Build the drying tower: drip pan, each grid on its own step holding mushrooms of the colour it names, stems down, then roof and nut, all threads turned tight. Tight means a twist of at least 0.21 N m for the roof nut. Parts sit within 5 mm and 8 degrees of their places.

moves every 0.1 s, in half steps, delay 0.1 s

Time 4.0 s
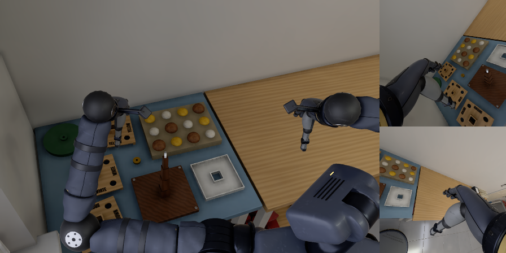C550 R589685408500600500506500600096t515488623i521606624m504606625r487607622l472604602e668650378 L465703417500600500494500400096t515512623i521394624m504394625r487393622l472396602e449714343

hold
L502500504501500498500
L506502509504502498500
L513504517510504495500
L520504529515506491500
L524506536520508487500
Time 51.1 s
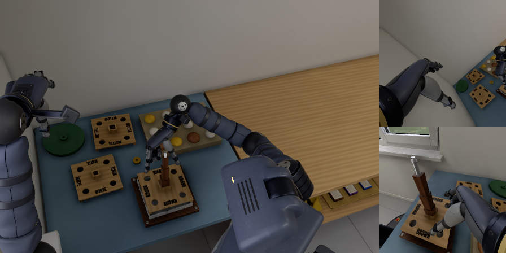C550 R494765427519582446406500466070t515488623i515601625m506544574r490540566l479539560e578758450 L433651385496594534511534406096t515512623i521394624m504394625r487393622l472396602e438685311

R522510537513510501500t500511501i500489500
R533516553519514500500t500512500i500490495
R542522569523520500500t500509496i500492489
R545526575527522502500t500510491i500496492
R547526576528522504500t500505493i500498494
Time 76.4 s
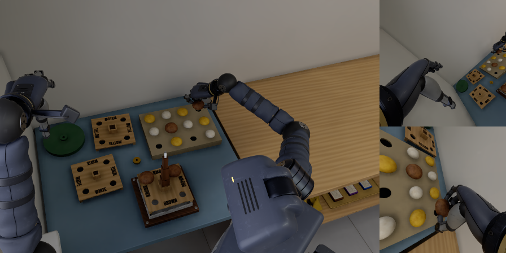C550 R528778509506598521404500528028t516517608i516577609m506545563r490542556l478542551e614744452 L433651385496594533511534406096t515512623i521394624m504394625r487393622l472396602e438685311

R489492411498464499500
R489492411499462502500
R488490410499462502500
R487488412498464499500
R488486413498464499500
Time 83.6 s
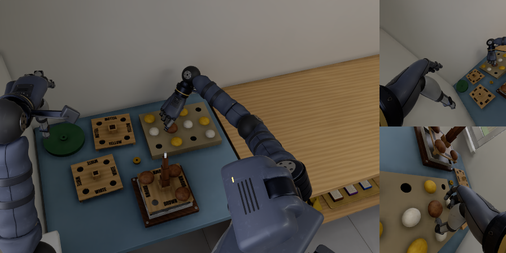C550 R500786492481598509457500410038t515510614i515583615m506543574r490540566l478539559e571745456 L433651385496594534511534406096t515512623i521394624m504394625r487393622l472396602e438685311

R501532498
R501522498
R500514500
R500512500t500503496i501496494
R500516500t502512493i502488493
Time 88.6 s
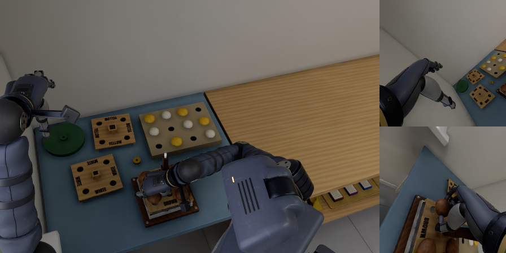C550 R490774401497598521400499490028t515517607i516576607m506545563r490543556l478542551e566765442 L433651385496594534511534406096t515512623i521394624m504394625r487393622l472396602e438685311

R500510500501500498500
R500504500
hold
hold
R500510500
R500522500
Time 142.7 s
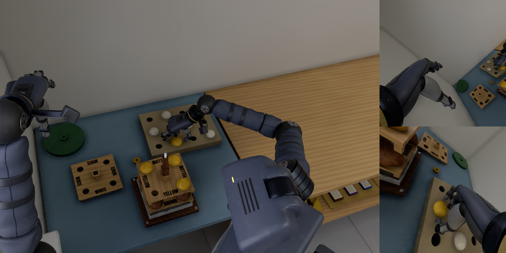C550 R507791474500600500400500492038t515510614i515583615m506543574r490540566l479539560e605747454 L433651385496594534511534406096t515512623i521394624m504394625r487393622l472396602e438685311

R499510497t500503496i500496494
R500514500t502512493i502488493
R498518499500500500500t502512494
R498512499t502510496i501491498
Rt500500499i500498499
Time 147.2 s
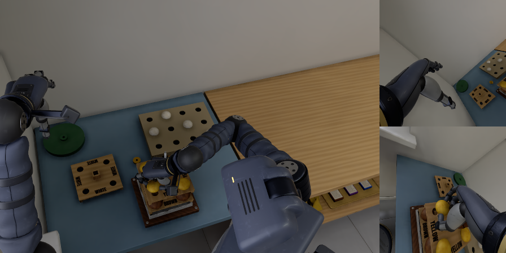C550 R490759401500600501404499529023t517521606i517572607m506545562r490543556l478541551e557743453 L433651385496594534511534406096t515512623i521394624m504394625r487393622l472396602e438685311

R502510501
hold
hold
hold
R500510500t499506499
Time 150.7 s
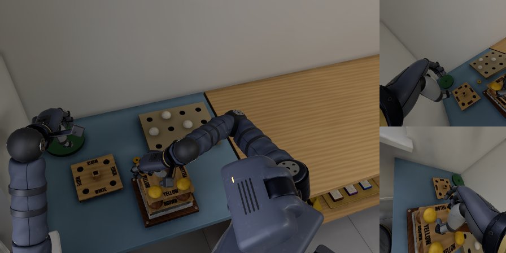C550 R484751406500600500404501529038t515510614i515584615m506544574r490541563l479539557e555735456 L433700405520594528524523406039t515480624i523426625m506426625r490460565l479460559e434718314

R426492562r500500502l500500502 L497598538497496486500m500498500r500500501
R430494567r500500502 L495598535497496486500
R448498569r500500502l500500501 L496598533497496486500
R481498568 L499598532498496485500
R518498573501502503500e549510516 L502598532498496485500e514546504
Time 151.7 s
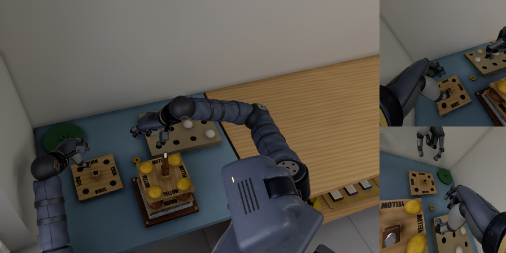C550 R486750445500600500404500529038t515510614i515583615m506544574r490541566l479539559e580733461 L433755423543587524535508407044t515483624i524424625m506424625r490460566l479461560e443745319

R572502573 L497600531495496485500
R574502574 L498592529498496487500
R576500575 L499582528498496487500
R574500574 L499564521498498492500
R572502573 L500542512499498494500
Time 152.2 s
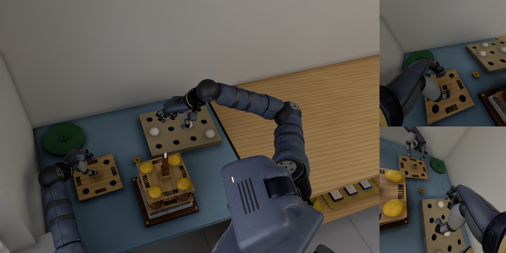C550 R506750465500600500404500529038t515510614i515583615m506544574r490541566l479539559e606728460 L433778431553582522538501408044t515483624i524424625m506424625r490460566l479461560e449752327

R570502569 L499522506
R562500562 L499508502
R548500548
R532500532
R516500517
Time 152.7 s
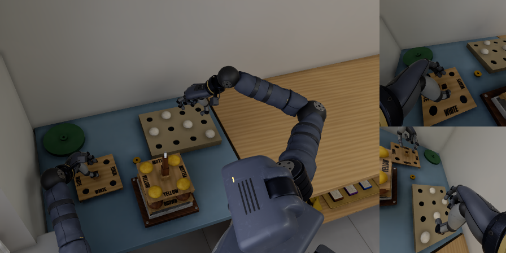C550 R521750480500600500404500529038t515510614i515583615m506544574r490541566l479539559e620721456 L433781432554581523539500408044t515483624i524424625m506424625r490460566l479461560e450752328

R506500506
hold
hold
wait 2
L500508500
L500518500
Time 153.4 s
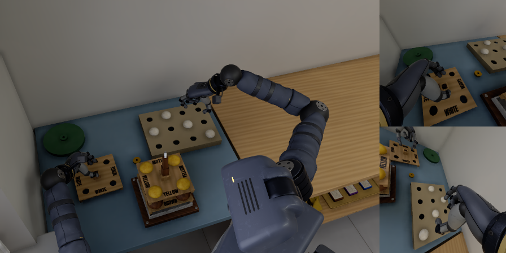C550 R522750481500600500404500529038t515510614i515583615m506544574r490541566l479539559e620721455 L432782432554581523539500408044t515483624i524424625m506424625r490460566l479461560e451753328

L500530500
L500534500
L500532500
L500524500
L500514500
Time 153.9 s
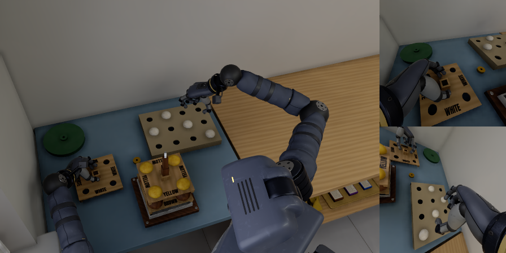C550 R522750481500600500404500529038t515510614i515583615m506544574r490541566l479539559e620721455 L432790432554581523539500408044t515483624i524424625m506424625r490460566l479461560e453755329

L500508500
hold
hold
Lt500495500i500504500m500503501
Lt500488500i500512500m500511501
Lt500488500m500511500
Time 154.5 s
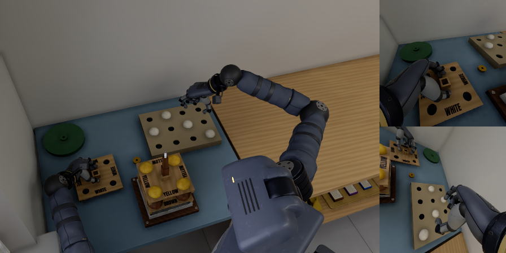C550 R522750481500600500404500529038t515510614i515583615m506544574r490541566l479539559e620721455 L432790432554581523539500408040t515480624i524426625m506425625r490460566l479461560e453755329

Lt500489500i500511500m500513500
Lt501493498i500502499m500502498r500500499l500500499
Lt502480493i499507497m499505496r500500497l500500497
Lt503469487i498513495m499511494
Lt503473489r500500497l500500497
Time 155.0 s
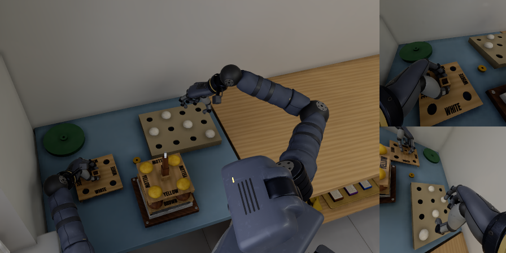C550 R522750481500600500404500529038t515510614i515583615m506544574r490541566l479539559e620721455 L432791432554581523539500408022t515471624i524434625m506434624r490460564l479460558e453755329

Lt502476491i498515495r500500497
Lt502480493i498514496m499511497l501499498
Lr500500497l501499498
Lt502479493i498513496l500499498
L501496498t503475491i498514496m500511496r500500497l500500498
L501490498t503471489i498516495m500513495l500500498
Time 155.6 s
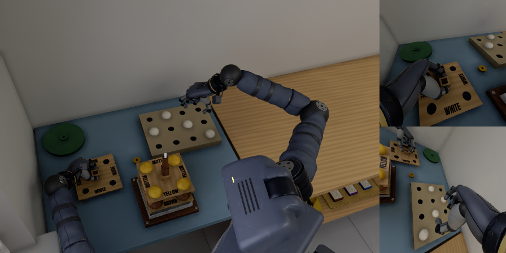C550 R522750481500600500404500529038t515510614i515583615m506544574r490541566l479539559e620721455 L432790432554581523539500408022t515471624i524435625m506435624r491460559l479459554e453755328

L500476500t502478492i498512496m500510496r499499498l500500498
L500464500t502478493
L508448498t503478493l500499499e483484489
L518436494t503475491i498514496m499511496r500498499
L529424492t504471489i498515495m499513495
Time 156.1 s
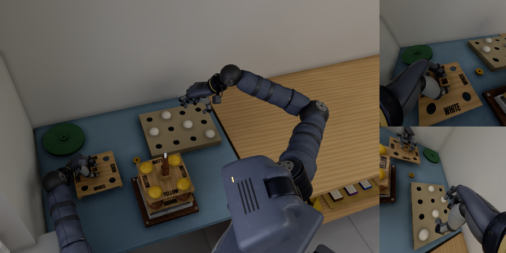C550 R522751481500600500404500529038t515510614i515583615m506544574r490541566l479539559e620721455 L434781432554581523539500408022t515471624i523435625m507435624r490459557l478459551e450753326

L537414490t504468487i498517494m499514494
L541408490500502500500
L544408490
L547406489
L545406488499502497500
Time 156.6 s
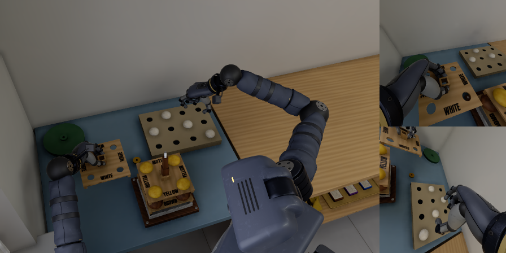C550 R522751481500600500404500529038t515510614i515583615m506544574r490541566l479539559e620721455 L444757429554581523539500408021t514471624i524435625m506435624r490457556l478458551e446748323

L545406488
L544406490500502500500
L546406491
L547406489e489454514
L551414487501502498500e490456515
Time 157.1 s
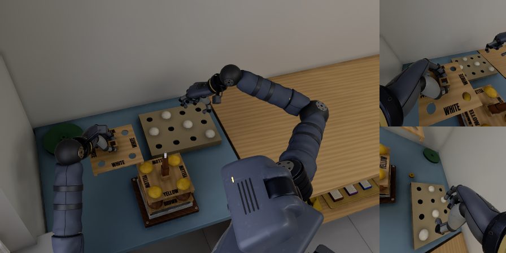C550 R522751481500600500404500529038t515510614i515583615m506544574r490541566l479539559e620721455 L457732426554581522538500407021t514471624i524435625m506435624r490457556l478458551e442737327

L556426485
L567446483500502500500
L580466481
L592486477
L597498476500502500500
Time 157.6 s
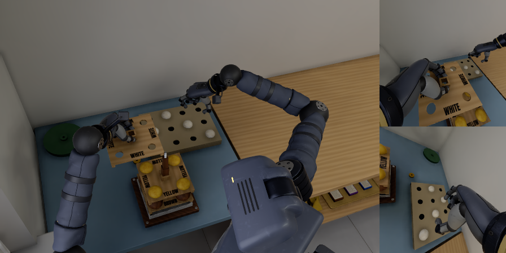C550 R522750481500600500404500529038t515510614i515583615m506544574r490541566l479539559e620721455 L476717421554581522537501407021t514471624i524435625m506435624r490457556l478458551e443733330

L589502478
L575502481e504494509
L553502486e496482500
L531502491e493482496
L515500495e495490497
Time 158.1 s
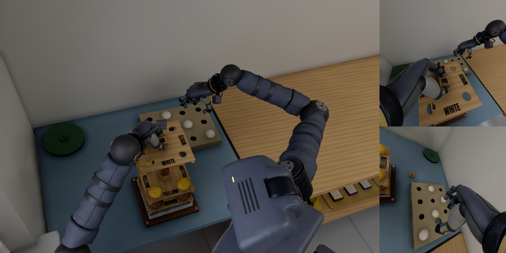C550 R522750481500600500404500529038t515510614i515583615m506544574r490541566l479539559e620720455 L496717416554581522536501407021t514471624i524435625m506435624r490457556l478458551e443731332

hold
hold
hold
L500502500
L500506500498500499500
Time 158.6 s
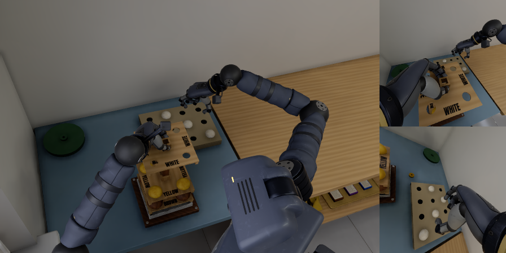C550 R522751481500600500404500529038t515510614i515583615m506544574r490541566l479539559e620721455 L497717416555581521536501407021t514471624i524435625m506435624r490457556l478458551e443730331

L499512502498498499500
L499520502
L500532500
L501540498
L499538497t505469487i497518493
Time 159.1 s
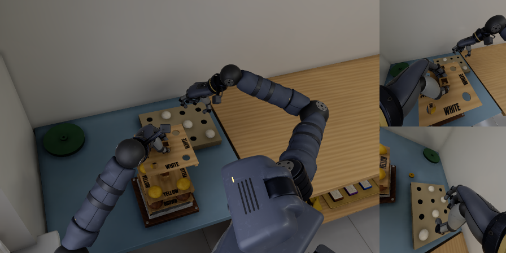C550 R522751481500600500404500529038t515510614i515583615m506544574r490541566l479539559e620721455 L497723416555581521537499407021t514471624i524435625m506435624r490457556l478458551e443735329

L498528499
L500518500
L500510500
hold
hold
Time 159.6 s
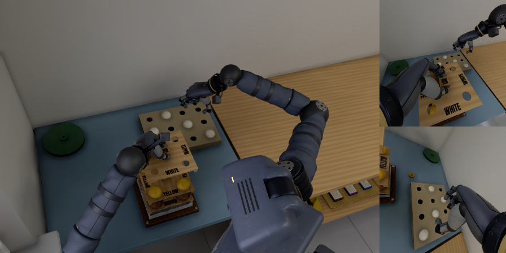C550 R522751481500600500404500529038t515510614i515583615m506544574r490541566l479539559e620721455 L497730416555581521537500407021t515471624i523435625m506435624r490457556l478458551e443738328

hold
L501502498
L501506498503502499500
L501508498
L501508498
L501508498
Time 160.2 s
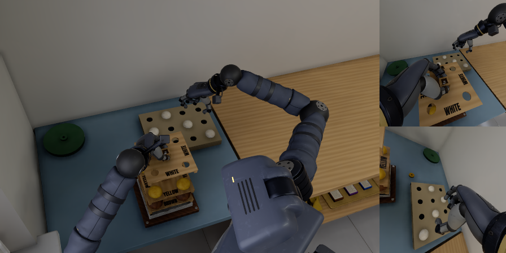C550 R522750481500600500404500529038t515510614i515583615m506544574r490541566l479539559e620721455 L497731416555581522536501407021t515471624i523435625m506435624r490457556l478458551e444740327

L498508499
hold
L500502500
hold
hold
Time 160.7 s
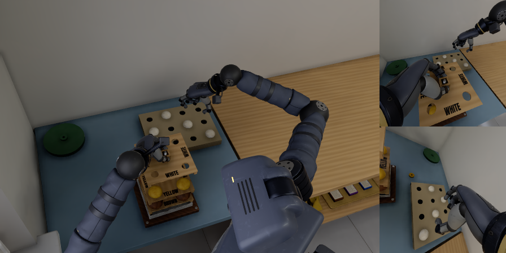C550 R522750481500600500404500529038t515510614i515583615m506544574r490541566l479539559e620721455 L497732416555581522536501407021t515471624i523435625m506435624r490457556l478458551e444741326

L500508500
L501520498
L499534497
L498542499
L500540500
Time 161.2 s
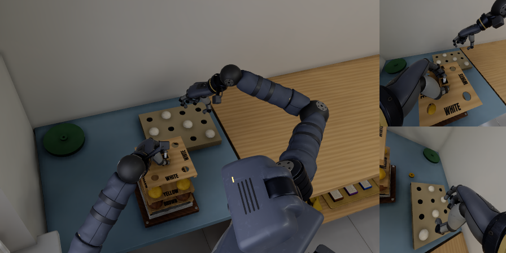C550 R522750481500600500404500529038t515510614i515583615m506544574r490541566l479539559e620721455 L497739416555581522536501407021t515471624i523435625m506435624r490457556l478458551e444745324

L501534498
L501524498
L500512500
L500504500
hold
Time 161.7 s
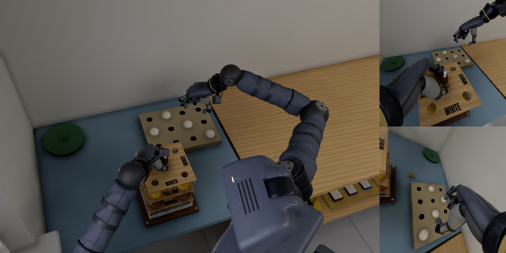C550 R522750481500600500404500529038t515510614i515583615m506544574r490541566l479539559e620721455 L497745416555580522536501407021t515471624i523435625m506435624r490457556l478458551e445749322

hold
R496500510500502500500t500502500i500498500 L500500500t502484495i499509497m500507498
R492500524500506500500t500505499i500494499m500500499r500500499l500501499 L500496500t499500500i500500501m500501500
R489506540500512500500t500501500i500498500m500499500r500499500l500501500 Lt500502500i500499500m500499500
R488516549500518500500t500504499i500496499m500500499r500500499l500500499 L500496500t500502500i500498500m500497500
R488540546500524500500t501507499i501494499m500500497r500500497l501500497e482510506 L497492498t501503500i500496500m500496500
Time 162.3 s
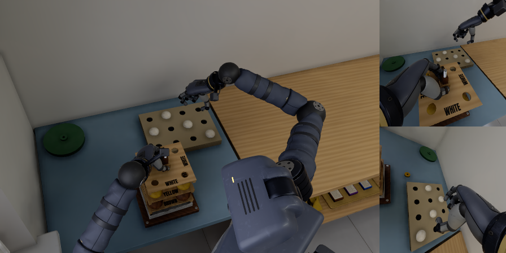C550 R520752487500600499406500535034t515513614i515580614m506543574r490540565l478539559e616723457 L497745416555581522536501407025t514474624i523434625m506433625r490457556l478458551e445748322

R490564539500526500500t501509499i501492498m500500497 L492486495t501507500i500493500m500493500r500501502l500501501
R494584529503528499500t500496498i499504498m500500502r500500502l500500502 L482474491m500495500r500501504l500502504
R496598518503528499500t500496500i500505500m500500502r500500503l500500503 L471464489i501496500l500501503
R495594511502524501500t500493499i500507500m500500502l500500502 L460460485498498499500m500499500r500501506l501501505
R496578510502520501500t500497499m500500501l500500501 L449460480498496499500
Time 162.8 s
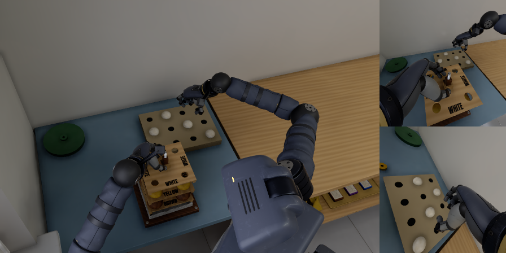C550 R518772496500600500418500558031t515515612i516579613m506544573r490540566l479539559e614729457 L492738414555581522536501407039t515481624i523426625m506427625r490459560l478460554e442744320

R499554506500516500500 L436470474500492500500r500501505l501501504
R500534504500510500500 L421480468500490500500r500500502l500500502
R500516500 L409490465500486500500r500500502l500500502
L401498462500484500500l500500501
L399500461500482500500
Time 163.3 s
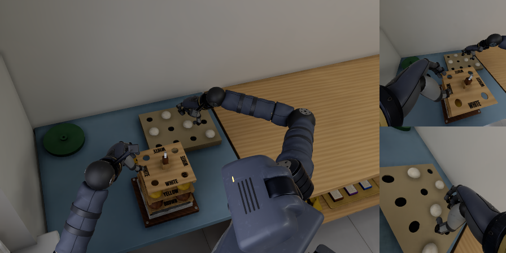C550 R518783497500600500424500565035t515513611i516581613m506543574r490540566l478539560e613732456 L471732406553580527545500411040t515481624i524426626m506426625r490460566l479461559e438741306

L400500464500482500500
L410500467500484500500
L422500470500486500500
L445500478500490500500
L468500487499494502500
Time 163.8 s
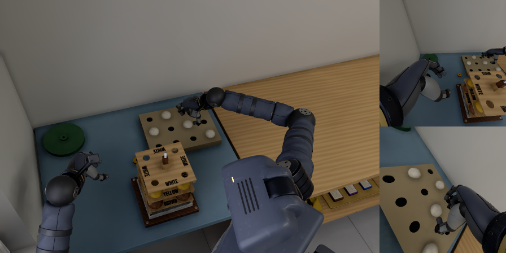C550 R518783497500600500424500565035t515513611i516581613m506543574r490540566l478539560e613732456 L446732398549580535558500419040t515481624i524426626m506426625r490460566l479461560e436740294

L486500496
L496500500
hold
hold
R500508500
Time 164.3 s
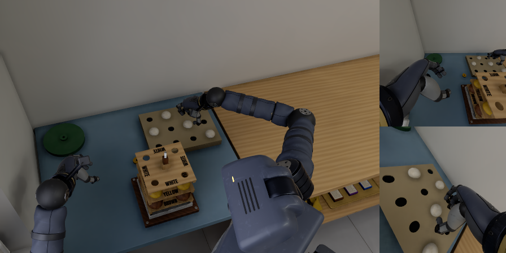C550 R518783497500600500424500565035t515513611i516581613m506543574r490540566l478539560e613732456 L443732397547581535560500420040t515481624i524426626m506426625r490460566l479461560e436740293

R500518500
R500530500
R500536500
R500532500
R500522500
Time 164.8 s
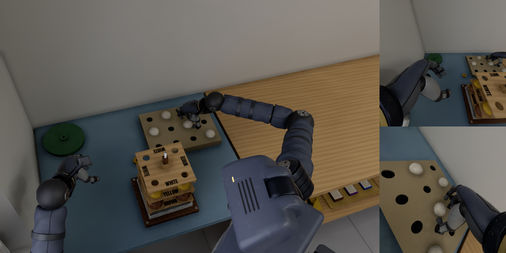C550 R518791497500600500424500565035t515513611i516581613m506543574r490540566l478539560e612735456 L443732397547581535560500420040t515481624i524426626m506426625r490460566l479461560e436740293

R500514500
R500510500t501504496i500496495
R501512498t502512495i501489495
R500512500i501489497
Rt501510499i501490500
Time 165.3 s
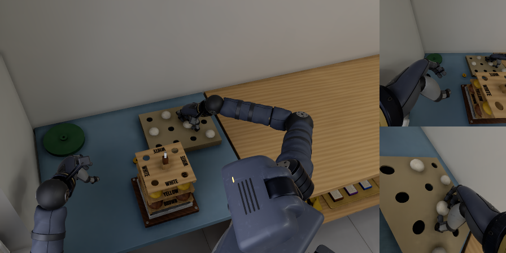C550 R518793497500600500424500565022t517520607i517572608m506544573r490540566l478539560e612736456 L444732397547581535560500420040t515481624i524426626m506426625r490460566l479461560e436740293

Rt499499499i500500499
Rt499502499i500498498m500500499r500500498l501500498
Rt500505498i501495497m500500497r500500497
Rm500500497l501500497
Rt500508499i501493499m500500497r500500497
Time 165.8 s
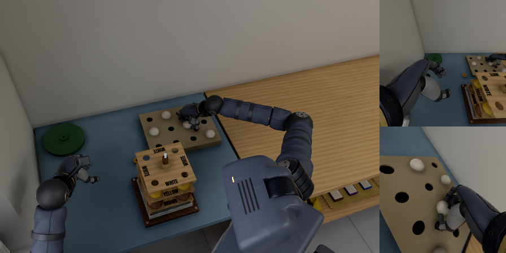C550 R518794497500600500424500565021t517521606i517571607m506544571r490540563l479539557e612736456 L444732397547581535560500420040t515481624i524426626m506426625r490460566l479461560e436740293

Rm500500497r500500497l501500498
Rt501507499m500500497r500500497l500500498
Rm500500497r500500497l500500498
Rm500500497l500500498
Rm500500497r500501497l500501498
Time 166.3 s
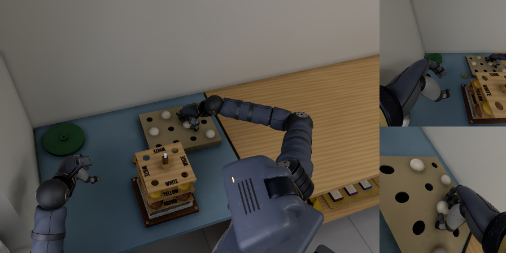C550 R518793497500600500424500565020t517522606i517570607m506544566r491540559l479539554e612736456 L444732397547581535560500420040t515481624i524426626m506426625r490460566l479461560e436740293

R500496500
R500488500m500501498l500501498
R500470500t500505498i501494498r499501499
R501454498t500503499i501497499l500501499
R500444493500498500500t500502499i500497499m500500501r499501500l500501500
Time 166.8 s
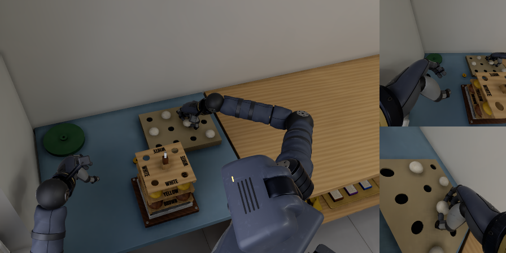C550 R518788497500600500424500565020t517523606i517571608m506545563r490542557l478541551e613734456 L443732397547581535560500420040t515481624i524426626m506426625r490460566l479461560e436740293

R498440485500494500500m500500502r500501501l500500501
R493440465500484500500
R489442446500476500500r500500501l501500501
R486442428500470500500
R483444414500464500500m500499501
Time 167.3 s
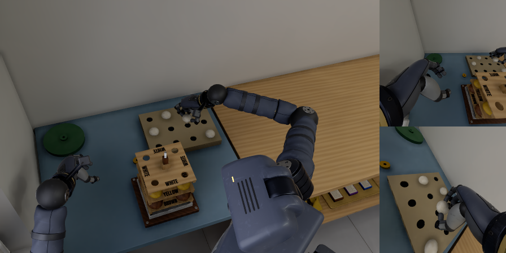C550 R515772486500600500414500552021t517522606i517571608m506545565r490542558l479541553e615729456 L444732397547581535559500420040t515481624i524426626m506426625r490460566l479461560e436740293

R483444410500462500500t500503499i501495499
R483446410498462499500t500504499i501494498m500500499r500500499l500500499
R481444410498462499500m500501498r500501498e485490509
R481444410498462499500t500505499i501493498m500501498
R482444408498462499500t500506498
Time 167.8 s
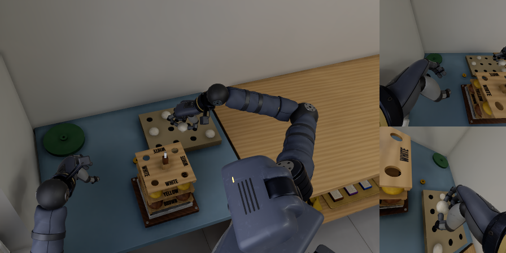C550 R511756461500600501402500518021t517522606i517571608m506545564r490543557l478541552e612726458 L444732397547581535559500420040t515481624i524426626m506426625r490460566l479461560e436740293

R482446408497462501500m500500499l500501499
R482446411499462502500
R483450414500464500500
R486462428498470499500
R487478445498476499500t500505499i501494498
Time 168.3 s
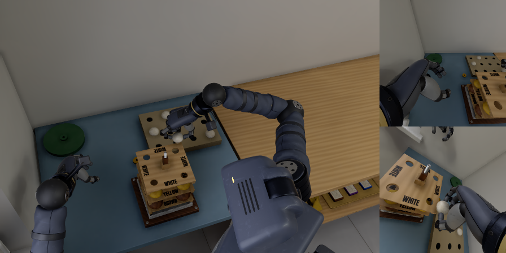C550 R506743438500600500401500484020t517523606i517570608m506545563r490543556l478542551e600727461 L443732397547581535560500420040t515481624i524426626m506426625r490460566l479461560e436740293

R492496467498486499500t500504499i501495498
R498508485500494500500t500501500i501497499
R500512496i500497499m500500501r500500501l501499501
R500510500m500500502r500499502l501499502
hold
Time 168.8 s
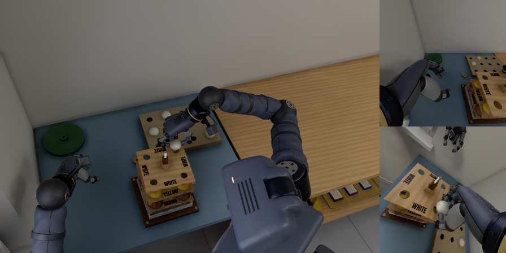C550 R505744433500600500403500478021t517522607i517571608m506545564r490543557l478541552e597729462 L444732397547581535559500420040t515481624i524426626m506426625r490460566l479461560e436740293

hold
hold
R502502497498500499500
R503506495
R500514496
R498520499
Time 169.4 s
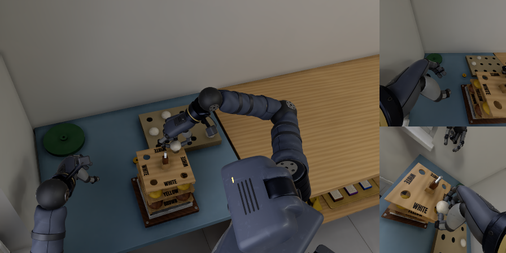C550 R505745432500600500403500478021t517522607i517571608m506545565r490542558l479541553e597729462 L444732397547581535560500420040t515481624i524426626m506426625r490460566l479461560e436740293

R500522500
R500520500
R499514502
R499510502
hold
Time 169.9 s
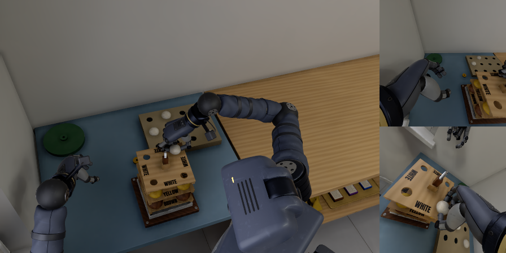C550 R505750432501600500403500478021t517522607i517571608m506545565r490542558l479541553e599731461 L444732397547581535560500420040t515481624i524426626m506426625r490460566l479461560e436740293

hold
R500500500
hold
Ri500497499m500499501
R500496500t500501500i500499500m500500501
R500492500t500499500i500501500m500501500
R498490499t500498500i500502500m500501499
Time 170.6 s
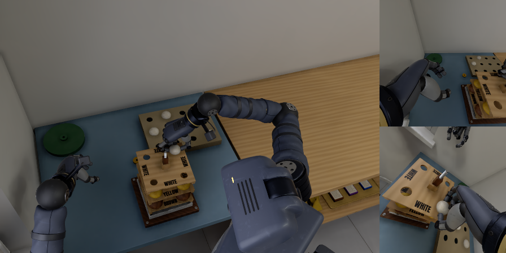C550 R505750433501600500403500478022t517521607i517572608m506545566r490542558l479541553e598731461 L444732397547581535560500420040t515481624i524426626m506426625r490460566l479461560e436740293

R498488499t500496500i500503500
R500488500t498496500i499504500
R500484500t498492504i498508504m500499504r500500502l500498502
R500472500m500499505r500500504l500499504
R500460500t499497503m500500506
